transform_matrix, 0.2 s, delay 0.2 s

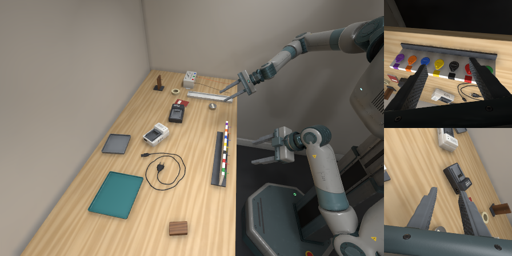R 586 -313 194, 79 21 -57, 58 -58 58, 42. L 425 39 158, 50 -29 -82, -1 94 -34, 80. Base. Camera 643 593 802, 9 -71 -70, -99 -17 4
right matrix: 0.211 0.575 0.790 0.586 0.787 -0.580 0.212 -0.313 0.580 0.577 -0.575 0.194; gripper: 0.042
left matrix: -0.864 -0.012 0.504 0.425 -0.180 0.941 -0.286 0.039 -0.471 -0.338 -0.815 0.158; gripper: 0.080
base: 0.000 0.000 0.000

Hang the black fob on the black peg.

done
